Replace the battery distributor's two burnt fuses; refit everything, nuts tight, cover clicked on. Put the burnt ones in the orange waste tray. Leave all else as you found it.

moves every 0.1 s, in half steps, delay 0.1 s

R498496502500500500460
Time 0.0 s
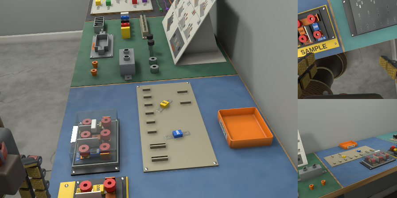C535 R449607317500600500486500401132e394462367

R499488508500502500460
R499474518500506500460
R501472536500514500500
R504484555500522500460
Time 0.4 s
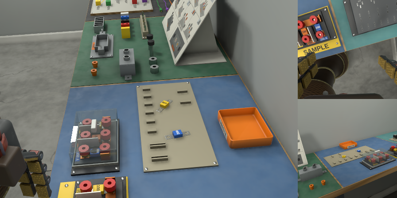C535 R449604319500600500482500402126e393461368

R507496576500530500460
R508500596500540500460
R510500611500546500460
R511498615500546500460
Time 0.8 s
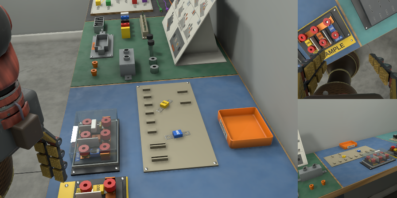C535 R452603337500600499457499410091e391458377

R511498615502546498460
R511500615502548498460
R509500615502548498464
R509500615502548500500
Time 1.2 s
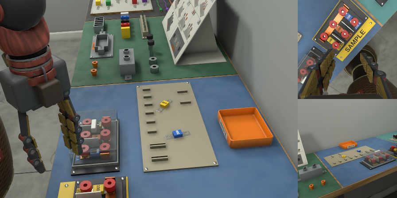C535 R454604362500600498428499430054e390456388

R511500615502548498500
R511500615504548499500
R512500613504548499500
R512500609502546498500
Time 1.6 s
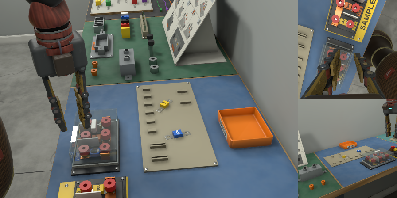C535 R457604387500600499408499461032e389455397

R510500596502540498500
R508500580504534499500
R504510555504524501500
R502524531504514501500
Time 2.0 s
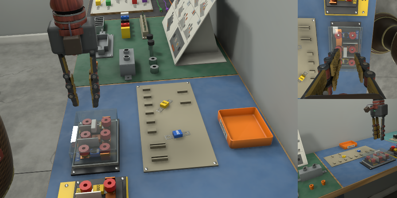C535 R459605407500600499401500488032e391455404

R502524512502508498500
R499510504
R498498500
hold
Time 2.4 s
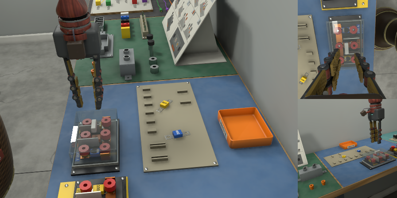C535 R460609410500600499400500493032e395457406

hold
hold
hold
R498494498
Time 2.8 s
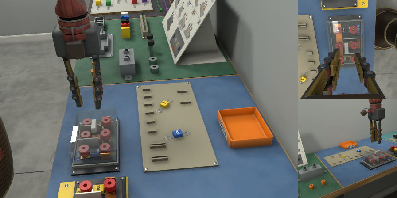C535 R460609410500600500400500493032e395457406

R496494497
hold
hold
R498500498
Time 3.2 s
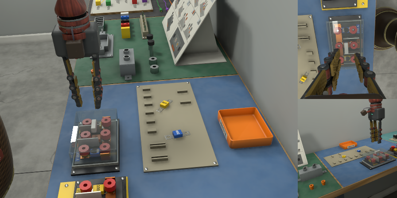C535 R460609410500600500400500493032e394457405

R499512496
R501528496
R501546496500498500500
R503554496
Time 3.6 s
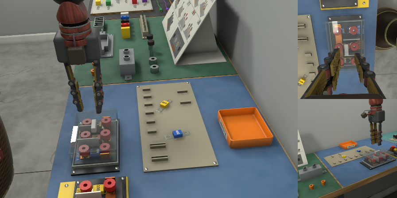C535 R460614410500600500400500493032e397459406

R501548496
R499536496
R496528497
R496520497
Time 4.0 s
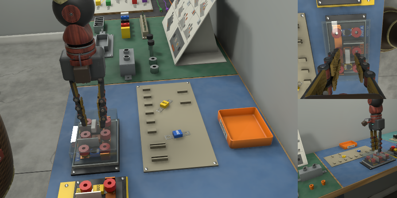C535 R461624409500600499400500492032e406464406

hold
R498500498
hold
R498498500502500500468
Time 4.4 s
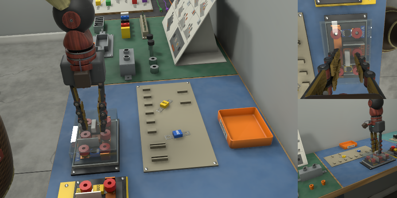C535 R461626409500600499400500492032e408466406

hold
hold
hold
R496496497
hold
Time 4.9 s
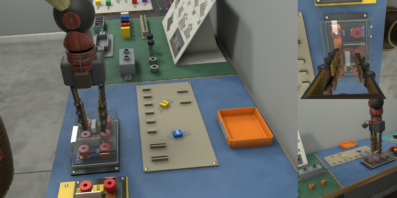C535 R461626409500600500400500492032e408466406

hold
hold
hold
hold
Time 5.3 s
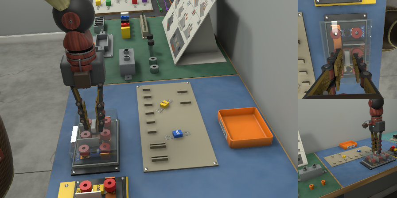C535 R461626409500600500400500492018e408466406

hold
hold
hold
hold
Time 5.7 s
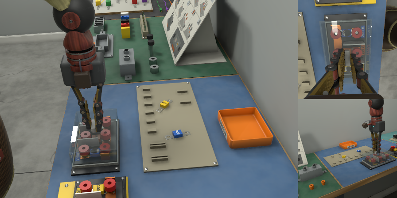C535 R461626409500600500400500492011e408466406

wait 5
R496496499
hold
hold
R496488499
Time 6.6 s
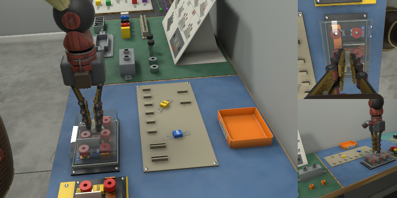C535 R461626409500600500400500492011e408466406

R496478499
R496462499
R496450499
R497446506
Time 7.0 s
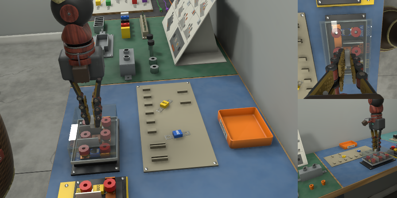C535 R460621409500600500400500492011e405464406

R498444516
R497460536
R494480558
R492492582
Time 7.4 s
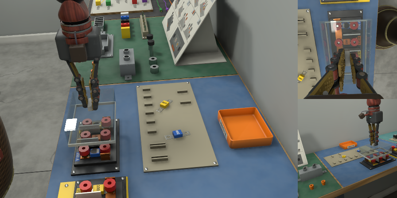C535 R460612415500600500400500492011e397459407

R491494600
R488496609
R486498611
R487502601502498500500
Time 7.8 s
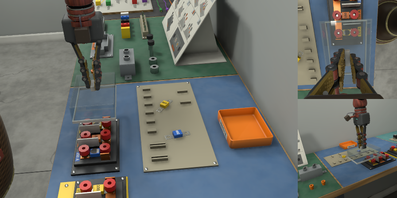C535 R458612437500600499400500492011e397459416

R491508588
R492530568502500500500
R495552548
R496556526
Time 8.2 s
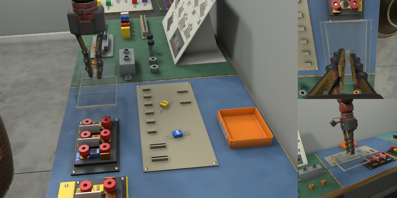C535 R456617455500600499400500491011e400463426

R497544508
R496522497
R497504495
hold
